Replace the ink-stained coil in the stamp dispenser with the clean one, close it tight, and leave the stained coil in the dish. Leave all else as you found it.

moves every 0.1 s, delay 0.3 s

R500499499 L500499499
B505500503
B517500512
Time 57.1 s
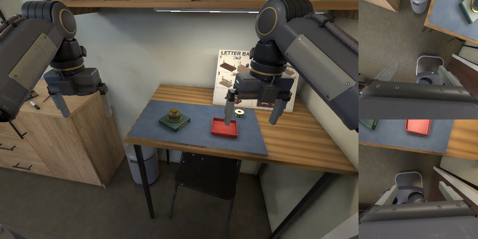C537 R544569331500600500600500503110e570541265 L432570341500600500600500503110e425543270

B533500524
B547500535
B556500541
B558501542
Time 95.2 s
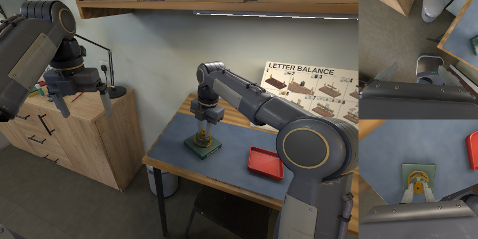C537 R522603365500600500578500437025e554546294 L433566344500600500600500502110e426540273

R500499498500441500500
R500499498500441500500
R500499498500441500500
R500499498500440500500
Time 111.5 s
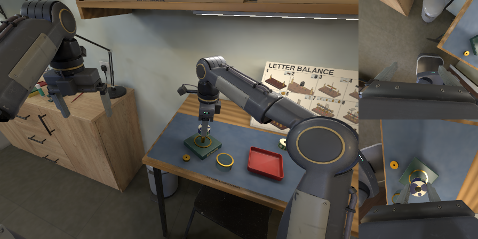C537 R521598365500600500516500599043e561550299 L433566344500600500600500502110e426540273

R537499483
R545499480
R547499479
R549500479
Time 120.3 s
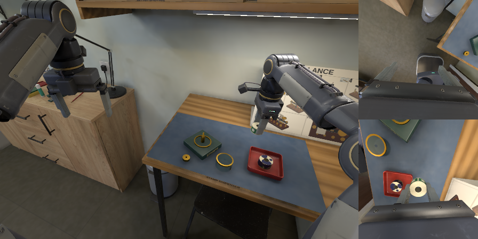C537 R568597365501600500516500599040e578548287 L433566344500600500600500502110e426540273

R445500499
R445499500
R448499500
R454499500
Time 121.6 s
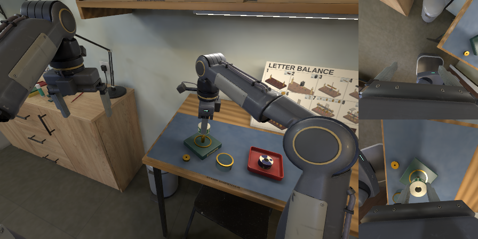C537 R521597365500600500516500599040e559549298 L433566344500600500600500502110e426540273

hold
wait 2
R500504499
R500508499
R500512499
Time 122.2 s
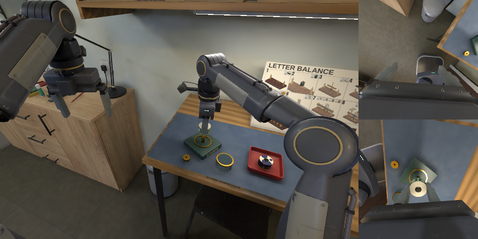C537 R522597365500600500516500599040e559549297 L433566344500600500600500502110e426540273

R500515499
R500517499
R501516499
R501515499
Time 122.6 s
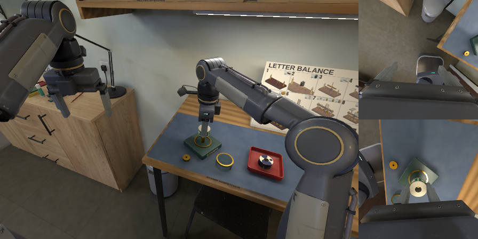C537 R522600365500600500516500599040e560549297 L433566344500600500600500502110e426540273

R500513499
R500511499
R500508499
R500505499
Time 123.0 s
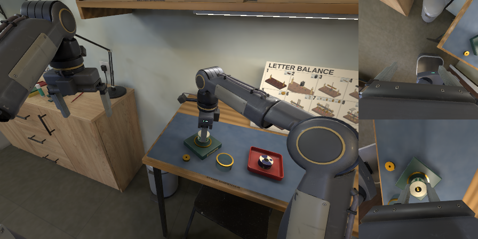C537 R522607365500600500516500599040e561549298 L433566344500600500600500502110e426540273

R500503499
hold
hold
hold
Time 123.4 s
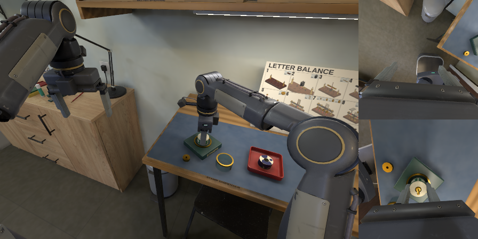C537 R521611365500600500516500599040e562550298 L433566344500600500600500502110e426540273

R500499499500500500522
hold
hold
hold
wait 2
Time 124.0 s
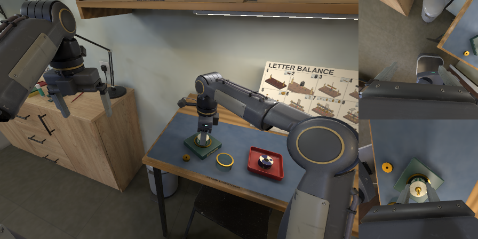C537 R521611365500600500516500599047e562550298 L433566344500600500600500502110e426540273

R501496499
R501491499
R500479499
R500466499
R501463497500500500514
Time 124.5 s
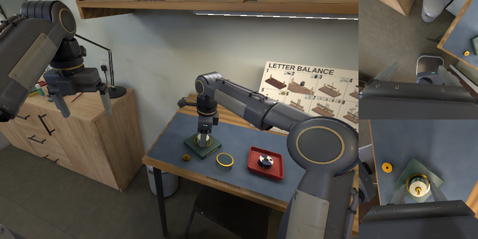C537 R522610365500600500516500599063e562550298 L433566344500600500600500502110e426540273

R504471493
R509484486
R516493477
R521500469
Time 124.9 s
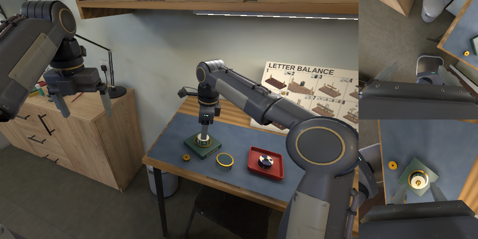C537 R522599365500600500516500599063e560549297 L433566344500600500600500502110e426540273

R524505465
R524513464
R523522466
R518523473
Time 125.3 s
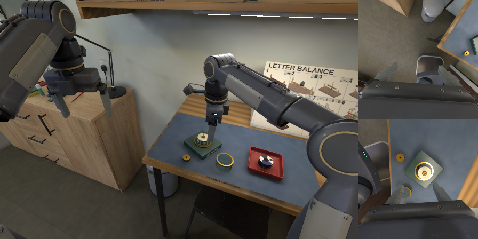C537 R527595357500600500516500599077e565545289 L433566344500600500600500502110e426540273

R513517481
R507509489
R503503495
hold
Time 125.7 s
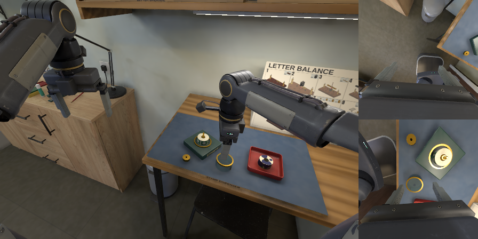C537 R536603344500600500516500599077e573541275 L433566344500600500600500502110e426540273

hold
hold
hold
hold
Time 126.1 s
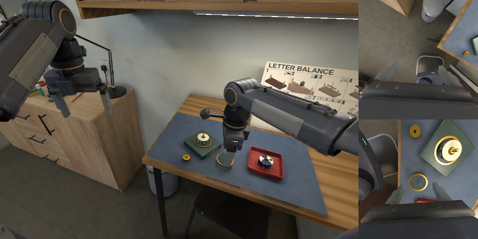C537 R538605341500600500516500599077e574540272 L433566344500600500600500502110e426540273

R499500499
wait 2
R500499499
hold
R500500499
R500504499
R500508499
R501514499
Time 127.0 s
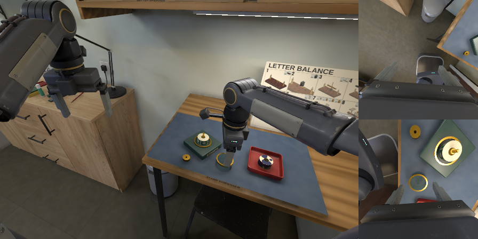C537 R538605341500600500516500599077e574540272 L433566344500600500600500502110e426540273

R501518499
R500518499
R500514499
R500508499
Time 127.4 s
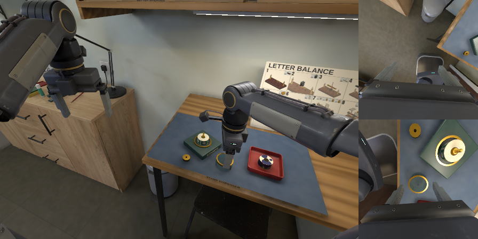C537 R538609341500600500516500599077e574540272 L433566344500600500600500502110e426540273

R500505499
R500502499
hold
hold
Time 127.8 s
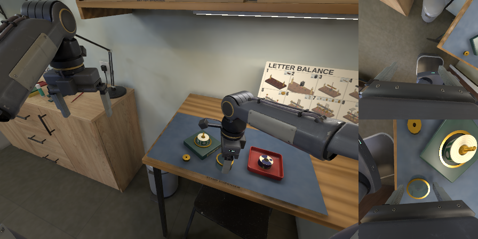C537 R538615341500600500516500599077e574541273 L433566344500600500600500502110e426540273

R500500499500500500476
hold
hold
hold
hold
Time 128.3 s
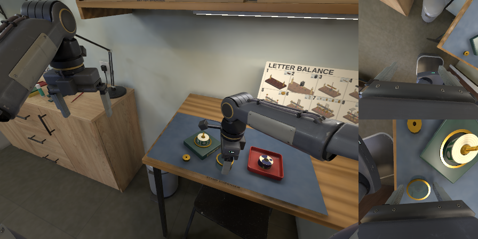C537 R538616341500600500516500599077e574541274 L433566344500600500600500502110e426540273

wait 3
R500494499
R500487499
R500477499
R500468500
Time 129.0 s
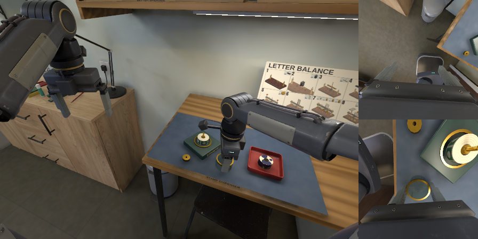C537 R538616341500600500516500599057e574541274 L433566344500600500600500502110e426540273

R498463503
R494464508
R487473518
R482483526e490509533
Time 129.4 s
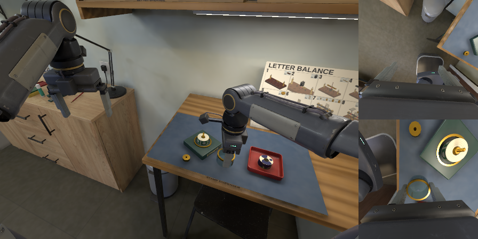C537 R538608341500600500516500599057e574540272 L433566344500600500600500502110e426540273

R478492532
R477497534
R476499533
R479500530
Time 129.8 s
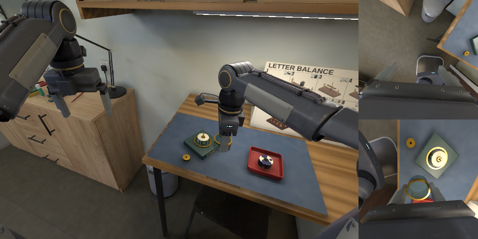C537 R533596348500600500516500599057e571542280 L433566344500600500600500502110e426540273

R485500522
R491500514
R496499505
R499499501
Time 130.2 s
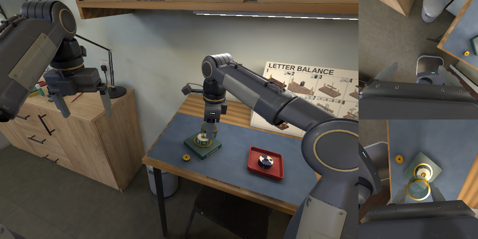C537 R524596362500600500516500599057e563547294 L433566344500600500600500502110e426540273

hold
hold
hold
R500500499
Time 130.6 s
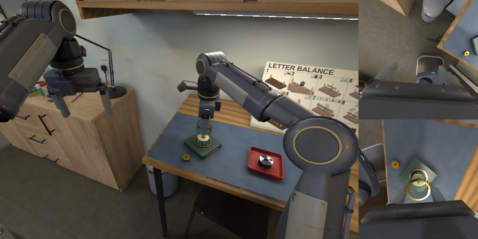C537 R521596365500600500516500599057e560549298 L433566344500600500600500502110e426540273

R500502499
R500504499
R500505499
R500505499
R500504499
R501505499
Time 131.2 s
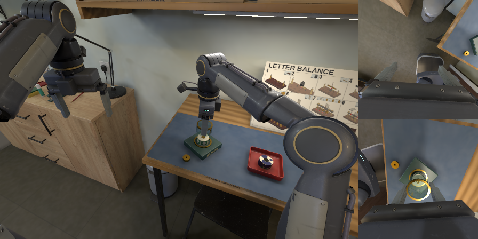C537 R521597366500600500516500599057e560550298 L433566344500600500600500502110e426540273

R501505499
R501505499
R500505499
R500505499
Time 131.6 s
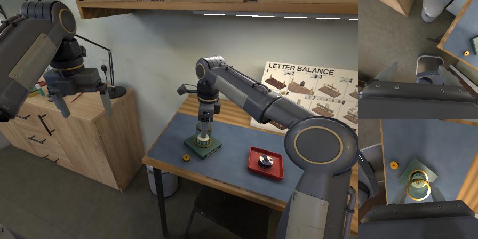C537 R521599366500600500516500599057e560550298 L433566344500600500600500502110e426540273

R500505499
R501505499
R501505499
R500505499
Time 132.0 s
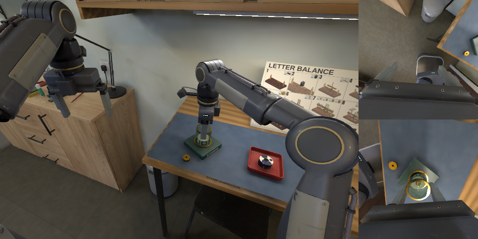C537 R521601365500600500516500599057e561550298 L433566344500600500600500502110e426540273

R500505499
R500505499
R500505499
R500505499
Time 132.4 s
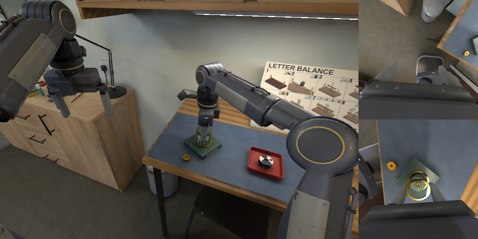C537 R521604365500600500516500599057e561550298 L433566344500600500600500502110e426540273

R500505499
R500505499
R500505499
R501505499
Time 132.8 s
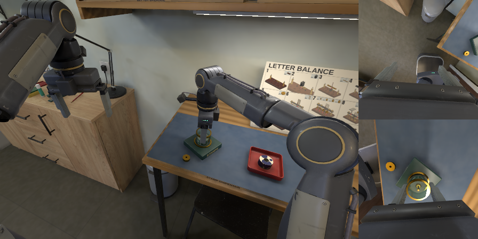C537 R521606365500600500516500599057e562550298 L433566344500600500600500502110e426540273

R501505499
R500504499
R500502499
hold
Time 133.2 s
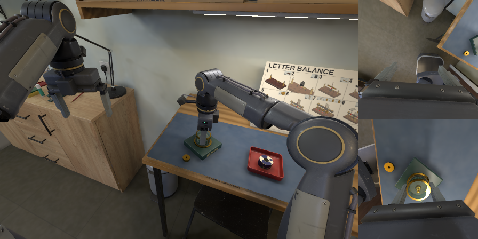C537 R521609365500600500516500599057e562550298 L433566344500600500600500502110e426540273

hold
R501500499500500500516
hold
hold
hold
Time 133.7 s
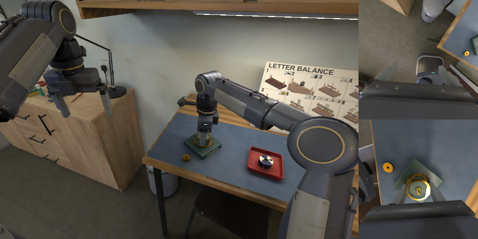C537 R521610365500600500516500599057e562550298 L433566344500600500600500502110e426540273

R500499499
hold
R500498499
R500493499
R500486499
R500474499
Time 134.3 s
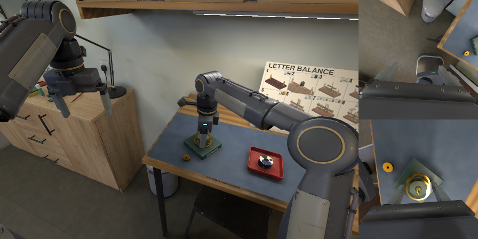C537 R521610365500600500516500599073e562550298 L433566344500600500600500502110e426540273

R499465499500500500473
R496468495
R491479489
R482490480
